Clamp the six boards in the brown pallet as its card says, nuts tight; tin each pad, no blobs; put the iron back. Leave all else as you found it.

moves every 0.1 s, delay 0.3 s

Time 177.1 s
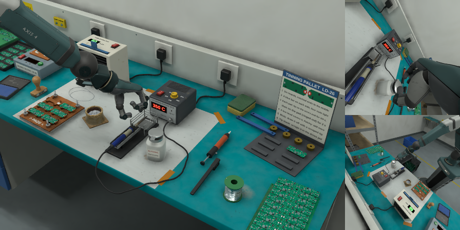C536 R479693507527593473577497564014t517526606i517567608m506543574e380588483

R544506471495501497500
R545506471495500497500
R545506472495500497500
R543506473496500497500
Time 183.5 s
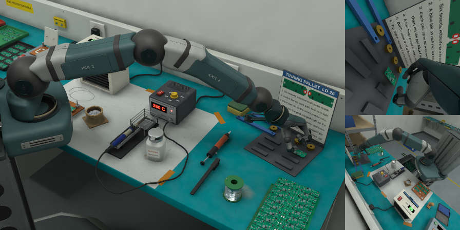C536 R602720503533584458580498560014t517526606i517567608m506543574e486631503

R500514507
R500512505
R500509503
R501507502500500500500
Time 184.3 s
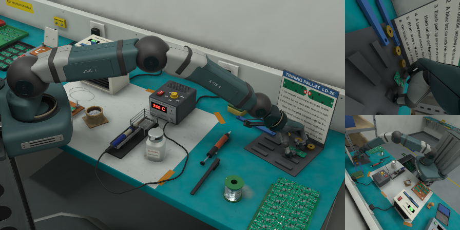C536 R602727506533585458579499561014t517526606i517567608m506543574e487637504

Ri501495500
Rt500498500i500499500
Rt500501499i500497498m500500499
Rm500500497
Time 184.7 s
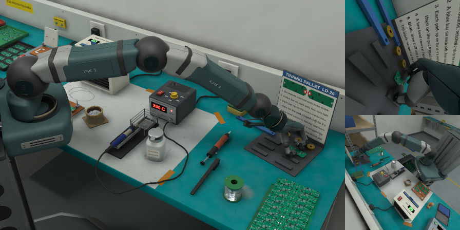C536 R602727506533585458579499561010t518529607i518564608m506543574e487637504

Rt500503499i500497499
Rm500500497
Rm500500497
Rm500500497
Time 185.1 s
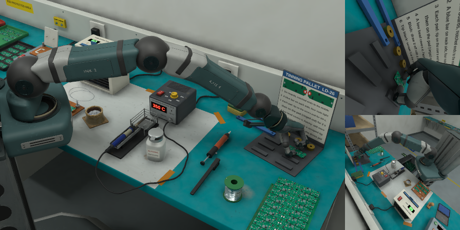C536 R602727506533585458579499561010t518529606i518564608m507543571e487637504

Rm500500497
Rm500501498
R499501500502502501500t500504498i501494498m500501498
R498500501504504502500m500500497
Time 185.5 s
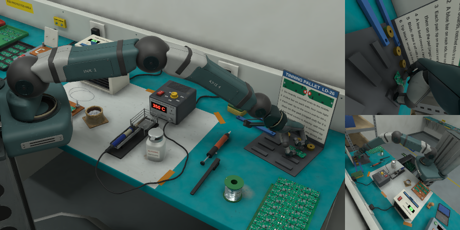C536 R602727506533585458579499561010t518529607i518564608m507543568e487637504

R498500501505505503500t500505498m500500497
R498501501506506504500
R498501501507507504500m500501498
R498501501507507503500
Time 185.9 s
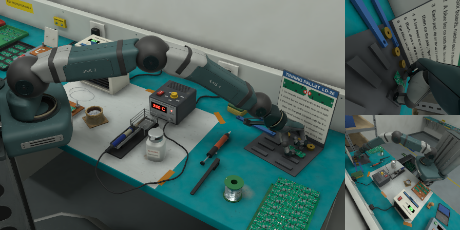C536 R602727507529588461582498557010t517529607i518564608m507544565e487637504

R498501501507507503500
R497501501506507504500
R497501500506507504500
R498501500506507504500
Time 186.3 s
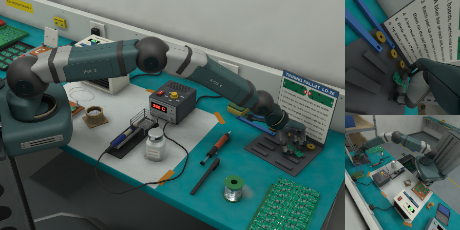C536 R600727507520593468588497547010t517529607i518564608m507545563e487638504

R498501501506507503500
R498501501505506503500t501504498
R498502500503504502500t500502499i500497499
Rt500499500i500501500
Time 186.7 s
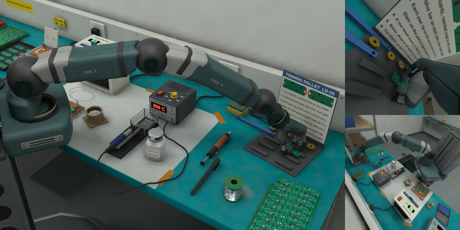C536 R599727508512596475593498537010t517529607i518564608m507545563e488638504

Rt500497500i500503500
Rt499495501i499504500
Rt499497500
Ri500503500m500500501
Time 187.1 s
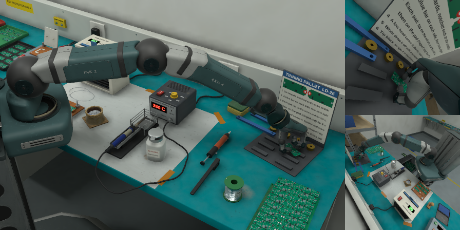C536 R598727508510597477594499534012t517528607i518565608m507545563e488639504

hold
R501502500t501503500i500497500m500499508
Rt501505500i500495500m500499511
Ri500495500
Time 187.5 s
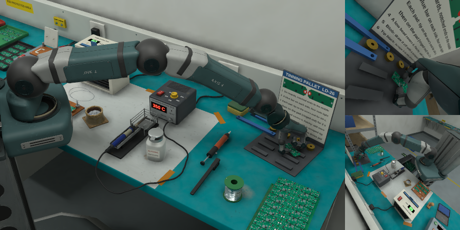C536 R598728508510597477594499534017t516525607i517569608m507545563e488639504

Ri501494500
Rt500498499i500499499
Rt500500499i500497498m500500499
Rt501502498i501495497m500500497
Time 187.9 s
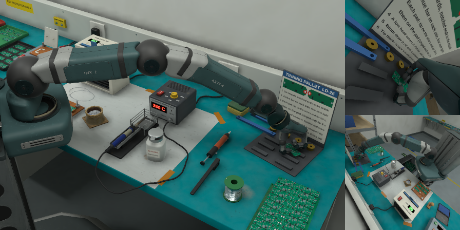C536 R599728508510597477594499534011t517529607i517565609m507544574e488639504

Rt501503499
Rt501504499i501494498m500500497
Ri501493498m500500497
Rm500500497
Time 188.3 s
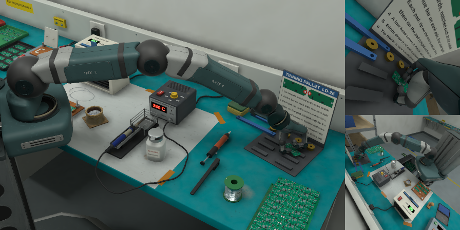C536 R599728508510597477594499534010t517529605i518565608m507544572e488639504

Rm500500497
Rt500503499m500500497
Rm500500497
R499500500m500500497
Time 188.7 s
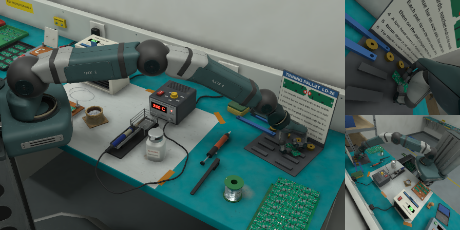C536 R599728508510597477594499534010t517530606i517564608m507544568e488639504

R499494500
R499485499i501493497m500501497
R499472499t500501500i501496498m500501498
R499463500m500501500
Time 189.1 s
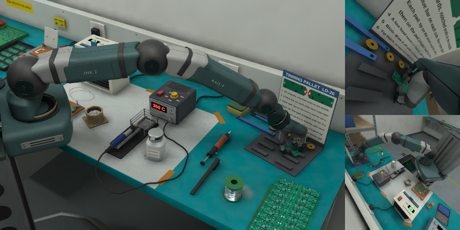C536 R599727508509597477594499534009t517530606i518563608m507544565e488638504

R494456504t500501499m500500502
R486454509501499500500
R473464516501499501500
R462477522502499501500
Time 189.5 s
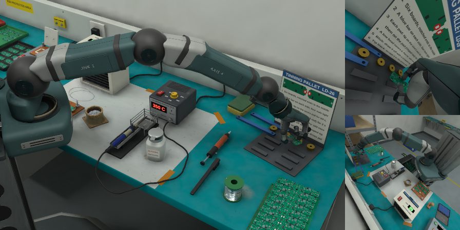C536 R598712509510597477594498534009t517530607i518562608m507545564e485627504

R456485525502499501500m500499501
R454489526502498502500
R454490526502498502500
R454490527502498502500
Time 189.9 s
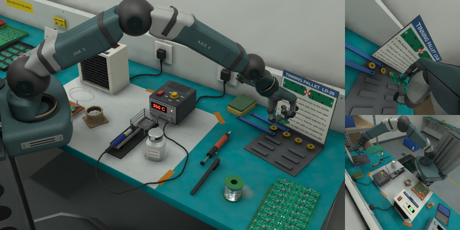C536 R582700518510597480593498536009t517530606i518563608m507545565e475606507

R454490527503498502500
R454491527502497501500
R455491527502497502500
R454490527502497502500
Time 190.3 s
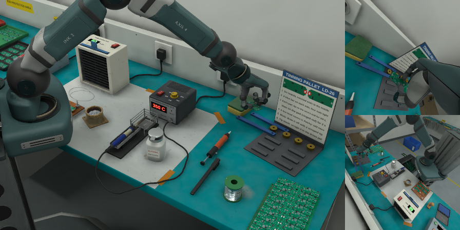C536 R562696529509598484592498539009t517530606i518562608m507544566e462592511

R454490528502496502500
R454490528502496502500
R455491528502495502500
R454491528502495502500
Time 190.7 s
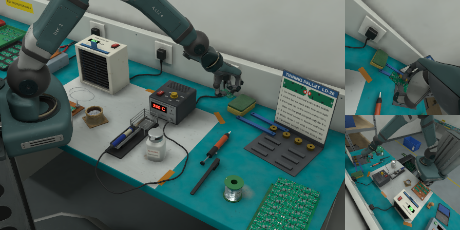C536 R542691540508599487590498544009t517530606i518562608m507544566e449581513

R454490529502494502500
R454490529502494502500
R454490528502493502500
R454490529502493502500
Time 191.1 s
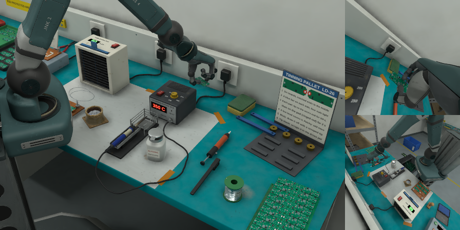C536 R522687551507599491586498551009t517530606i518562608m507544566e435575514

R453490529502492503500
R453490529502492503500
R453490530502491502500
R453490530502490502500
